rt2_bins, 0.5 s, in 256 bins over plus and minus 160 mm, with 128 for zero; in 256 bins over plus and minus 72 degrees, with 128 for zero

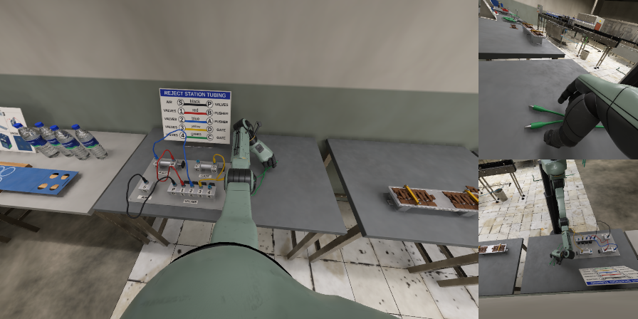R 656 -338 43, 10 -33 -94, -93 -36 3, 48, tips 20 10 148, 20 102 150, 8 52 90, -13 48 79. Base. Head -15 48. Camera 106 -20 737, 65 -17 -74, -26 -97 0

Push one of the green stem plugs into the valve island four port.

0 122 121 129 122 127 123 149 128 128 128 128 128 128 128 128 128 128 128 128 128 128 128 128 128
